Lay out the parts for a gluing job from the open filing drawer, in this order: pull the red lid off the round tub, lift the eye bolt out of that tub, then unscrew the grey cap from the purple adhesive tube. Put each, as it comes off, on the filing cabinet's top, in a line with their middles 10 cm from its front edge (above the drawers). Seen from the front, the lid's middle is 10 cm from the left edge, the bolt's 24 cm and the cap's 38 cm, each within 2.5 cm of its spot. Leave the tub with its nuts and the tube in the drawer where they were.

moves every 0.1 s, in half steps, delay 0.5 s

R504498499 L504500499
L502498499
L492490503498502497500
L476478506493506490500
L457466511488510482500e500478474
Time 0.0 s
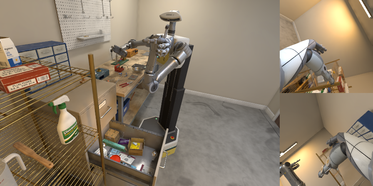C529 R461571577538488408415457471104t509490633i525612635m507613635r489613631e488580710 L517528426415491448450483585104t509510633i525388635m506387635r489387631e529613485

L440454518484514475500e501470461
L427446524478518467500e502458451
L414442530474518457500e500446445
L405442533469518449500e502434441
L400446537465516439500e507422433
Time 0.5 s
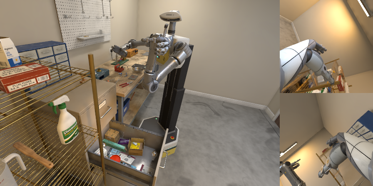C529 R462571577538488408415457471104t509490633i525612635m507613635r489613631e488580710 L514527426414493449451486586104t509510633i525388635m506387635r489387631e529612485

L402454533464512430500e514412426
L410466520460506421500e523400423
L423478500460500414500e532390424
L439494480463496407500e540384429
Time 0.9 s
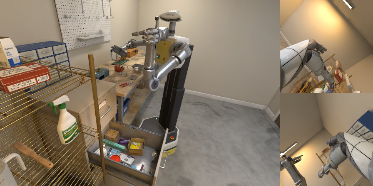C529 R462571577538488408415457471104t509490633i525612635m507613635r489613631e488580710 L499517431409507459459509591104t509510633i525388635m506387635r489387631e528603475

L448512467468496399500e543384438
L438538478471512393500e539390453
L417564509476534394500e532408469
L407586537480556401500e523426480
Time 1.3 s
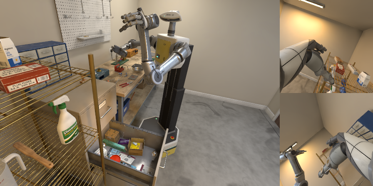C529 R462571577538488408415457471104t509490633i525612635m507613635r489613631e488580711 L481510437415535461476541588104t509510633i525388635m507387635r489387631e531585461

L410598549484568406500e522434486
L425610546488576412500e527434487
L448620537495578420500e532438486
L473626525503574428500e536440486
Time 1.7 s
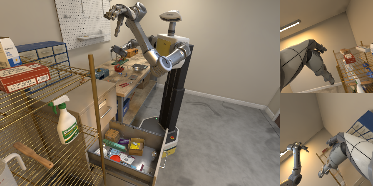C529 R462571577538488408415457471104t509490633i525612635m507613635r489613631e488581711 L467514432460573445521566572104t509510633i525388635m506387635r489387631e539562449

L495626515512568437500e537444488
L516624506520562446500e544446488
L532612498529552457500e544450490
L543598493534544468500e542454492
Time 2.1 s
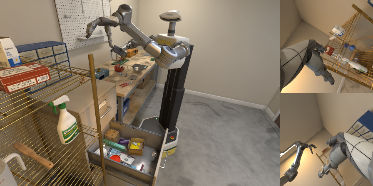C529 R462572577538488408415457471104t509490633i525612635m507613635r489613631e488581711 L449534440492583444583536542104t509510633i525388635m506387635r489387631e543547446

L548584490536536479500e545460492
L549568487537526488500e542462494
L548556483536518496500e540468495
L545544480533512503500e536472496
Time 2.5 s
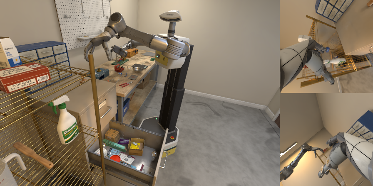C529 R462572577538488408415457471104t509490633i525612635m507613635r489613631e488580711 L447560444507586449599490497104t509510633i525388635m507387635r489387631e551535443

L539534479530506506500e532478498
L535524480527502509500e528482499
L531518478521498510500e523484499
L526512478517496511500e521488499
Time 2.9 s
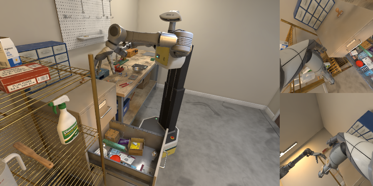C529 R462571577538488408415457471104t509490633i525612635m507613635r489613631e488580711 L456578443512594467592477468104t509510633i525388635m506387635r489387631e560526442

L520508480514496510500e513492498
L516506485510496508500e509496499
L511502491506496506500e503496501
L507500496
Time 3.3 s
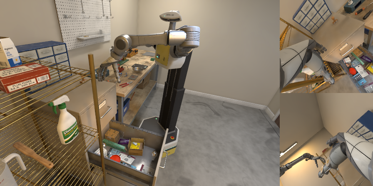C529 R462572577538488408415457471104t509490633i525612635m507613635r489613631e488581711 L463586439507599487590488459104t509510633i525388635m506387635r489387631e568520441

R501498502
L503498501
hold
hold
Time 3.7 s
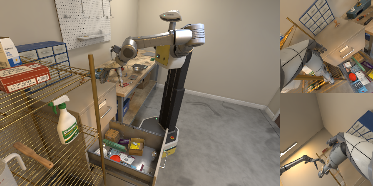C529 R462571577538488408415457471104t509490633i525612635m507613635r489613631e488580711 L467588435500600497592498461104t509510633i525388635m506387635r489387631e573518441

hold
hold
L504498502
L505496504
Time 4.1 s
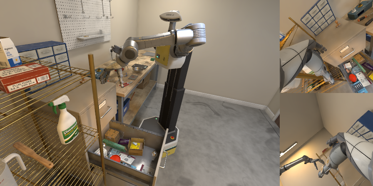C529 R462571577538488408415457471104t509490633i525612635m507613635r489613631e488580710 L468589435500600498592500462104t509510633i525388635m506387635r489387631e574518441

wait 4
R498500497
R490504488501500494500
R477510476502500489500
R463518462502500484500
R454526444503500479500
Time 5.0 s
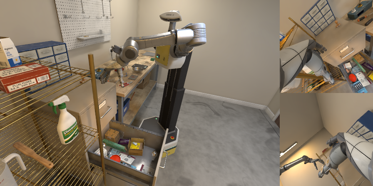C529 R462571577538488408415457471104t509490633i525612635m507613635r489613631e488580711 L468588435500600498592500462104t509510633i525388635m506387635r489387631e574517441

R448530424504500473500
R447536404508498468500
R451542381513496465500
R459546357518492465500
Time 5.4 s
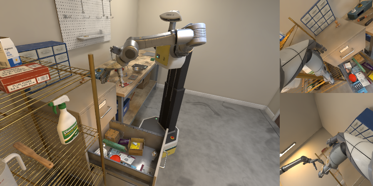C529 R459573575537487408413460470104t509490633i525612635m507613635r489613631e486582708 L468588435500600498592500462104t509510633i525388635m506387635r489387631e574517441

R474548336522490464500
R492550316528490463500
R515552304535488465500
R536552300541488471500e443468310
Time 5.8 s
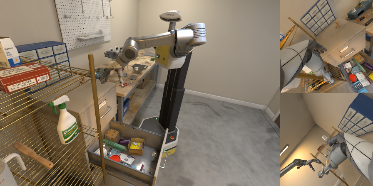C529 R447580557536483408408480467104t509490633i525612635m507613635r489613631e476590695 L468588435500600498592500462104t509510633i525388635m506387635r489387631e574517441

R555552302545490478500e456446304
R567550313550494484500e474432299 L504498502
R575548329553496494500e492416302
R573544352553500504500e512404310
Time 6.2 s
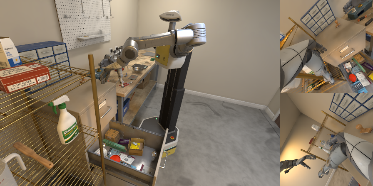C529 R443591522540487409409510459104t509490633i525612635m506613635r489613631e461593667 L468589435500600498592500462104t509510633i525388635m506387635r489387631e574517441

R568538374550506510500e532402322
R558528398545512518500e548398335
R546518417541514523500e562404347
R533506433535516528500e571412368
